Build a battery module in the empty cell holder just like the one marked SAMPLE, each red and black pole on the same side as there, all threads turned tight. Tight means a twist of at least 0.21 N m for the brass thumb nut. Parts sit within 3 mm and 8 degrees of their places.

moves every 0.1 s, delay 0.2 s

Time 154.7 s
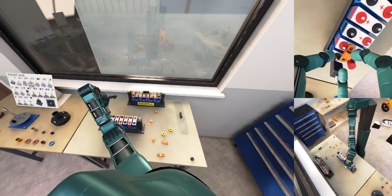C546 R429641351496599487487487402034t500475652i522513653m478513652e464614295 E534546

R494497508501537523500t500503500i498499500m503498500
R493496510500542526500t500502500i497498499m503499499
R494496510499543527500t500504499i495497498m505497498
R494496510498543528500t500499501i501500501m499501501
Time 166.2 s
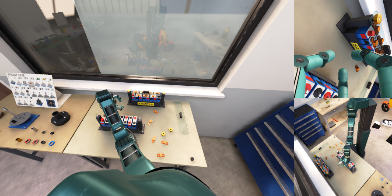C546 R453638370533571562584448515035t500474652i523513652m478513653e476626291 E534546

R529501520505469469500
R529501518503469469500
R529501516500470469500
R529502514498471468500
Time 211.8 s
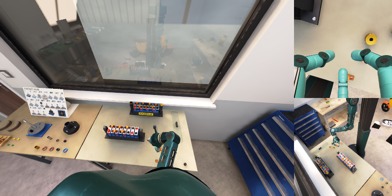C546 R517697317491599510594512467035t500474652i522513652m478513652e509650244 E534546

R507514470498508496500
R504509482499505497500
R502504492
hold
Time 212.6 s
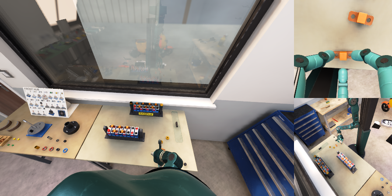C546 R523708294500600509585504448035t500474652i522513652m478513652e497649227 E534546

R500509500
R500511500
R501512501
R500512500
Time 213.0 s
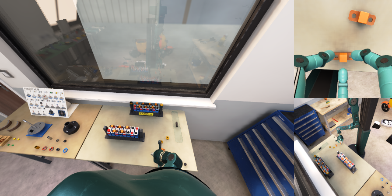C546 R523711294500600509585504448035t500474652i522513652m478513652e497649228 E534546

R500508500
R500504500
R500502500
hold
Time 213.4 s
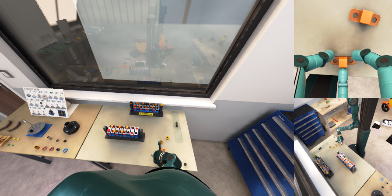C546 R523715294500600509585504448035t500474652i522513652m478513652e498649228 E534546

Rt500502500i498499500m501500501
Rt500504500i496498500m503499501
Rt500504500
Rt500504500i496498500m503498500
Rt500504500i496498500m504498500
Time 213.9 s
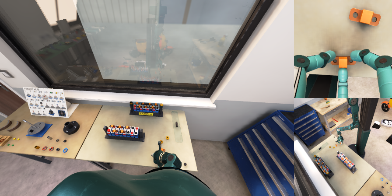C546 R523715294500600509585504448030t500477652i520512652m480512652e498649228 E534546

Rt500504500i496498500
Rt500504500i496498500m503498500
Rt500504500i496498500m499501500
Rt500505500i501500500
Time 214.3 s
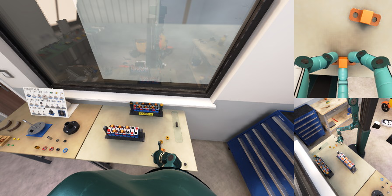C546 R523715294500600509585504448022t500481652i516510652m483510652e498649228 E534546

Rt500501500i498499499m502499500
Rt500503498i494496497m506496498
Rt500506496i489494494m511494495
Rt500508496i489494494m511494495
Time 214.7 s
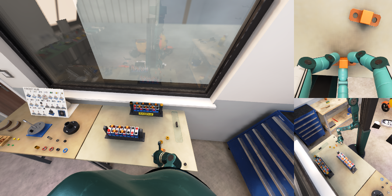C546 R523715294500600509585504448019t500484653i516509653m483510652e498649228 E534546

hold
Rt500506497
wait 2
R500496501
R500491501
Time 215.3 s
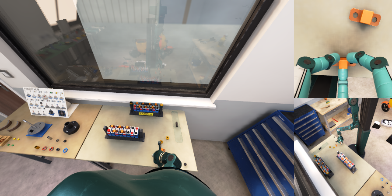C546 R523716294500600509585504448017t500485652i514508652m484510652e498649228 E534546

R496484505499499501500
R490479510499498501500
R482475518499497501500
R475473525499496501500
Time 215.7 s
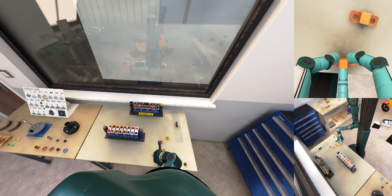C546 R523713294500600508585504448017t500485652i514508652m484510652e498649228 E534546

R468473530499496501500
R463474533499497501500
R460474534500498501500
R460474533502499501500
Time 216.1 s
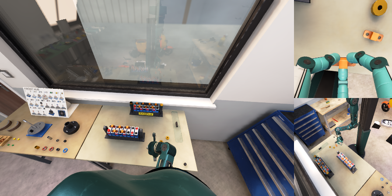C546 R512700305499600506588504453017t500485652i514508652m484510652e504650232 E534546

R459475532503501501500
R458476532503503501500
R457478532503505501500
R457482530503507500500
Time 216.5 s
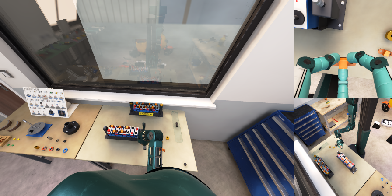C546 R494689320499600508589505454017t500485652i514508652m484510652e507650244 E534546

R459488527502508500500
R464493523502507500500
R474497516502505500500
R484500509502504500500
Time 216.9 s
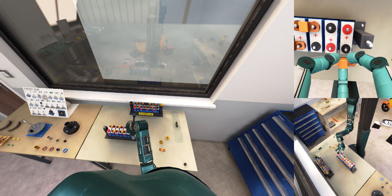C546 R476681334500599511584506445017t500485652i514508652m484510652e503649257 E534546

R493501503501502500500
hold
hold
hold
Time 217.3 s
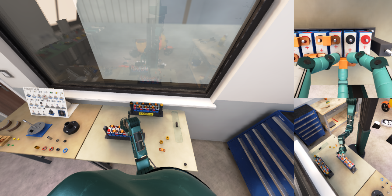C546 R468681339502599513580506441017t500485652i514508652m484510652e500647262 E534546

Ri490495495m511493495
hold
R500501501
R501503501501499500500i490496495
R501504500i490496495
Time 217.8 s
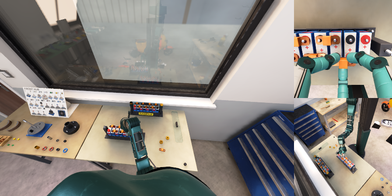C546 R468681339501599513580507441017t500485652i514508652m484509652e500647261 E534546

R500506500i490496495m511493494
R500507500500499500500i490496495m511493494
R500507500i490496495m511493494
R500506500i490496495m511493495
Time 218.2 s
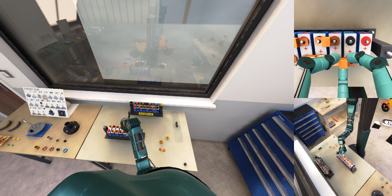C546 R468683339501599514581507441017t500485652i514508652m484509652e500648261 E534546

R500506500i490496495m510493495
R500504500i490496495m510493495
R500502500i490496495m511493495
Ri490496495m511493495
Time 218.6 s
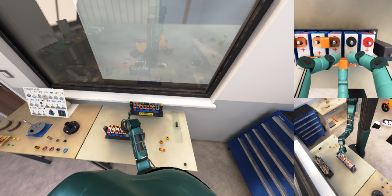C546 R468685339501599514581507442017t500485651i514508652m484509651e500648260 E534546

Ri490496495m511493495
Ri490496495m511493495
Ri490496495m511492495
Rt500503499i495498498m505496498
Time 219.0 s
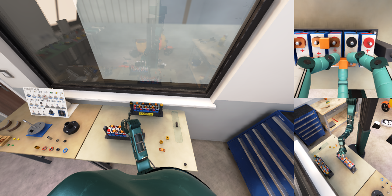C546 R468686339501599514581507442017t500485651i514508652m484509651e500648260 E534546

Rt500499500i499500500m501500500
Ri501501500m499500500
Rt500498500i502501500m499501500
Rt500498500i502501500m498501500
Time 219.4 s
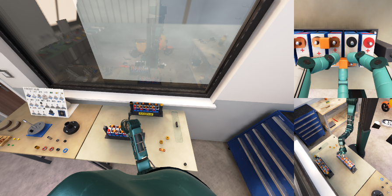C546 R468686339501599514581507442019t500484652i515509652m483510652e500648260 E534546

Rt500497500i502501500m498501500
Ri502501500m498501500
Rt500497500i503502500
Rt500497500
Rt500497500
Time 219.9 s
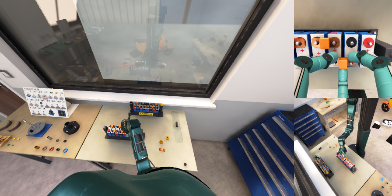C546 R468686339501599514581507442025t500480652i517510652m480511652e500648260 E534546

hold
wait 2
R500495500
R501490499t500499501i501500500m500500501
R506487497499499500500
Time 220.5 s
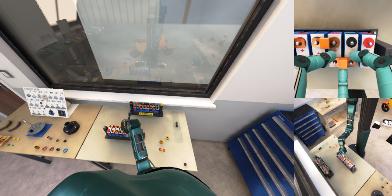C546 R468686339501599514581507442029t500477652i520511652m480512652e500648260 E534546

R512487493498499500500t500497500i503501500m498501500
R522492487497498500500t500498500m498501500
R532499482496497500500
R540507480495497501500
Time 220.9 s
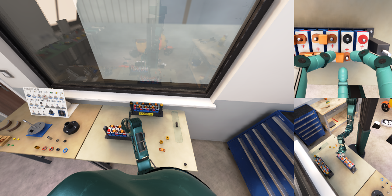C546 R470681337501599513582507443031t500476653i521512652m479512653e501648260 E534546

R544514480495498501500
R546519482496500500500
R547523484497502499500
R549526486498504499500
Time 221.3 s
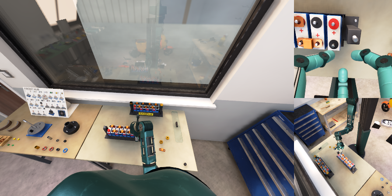C546 R486683329499600507584505446035t500474653i522513652m478513652e506649253 E534546

R551527487499505499500
R552528486501507499500
R551528486502508499500
R546527486502508498500
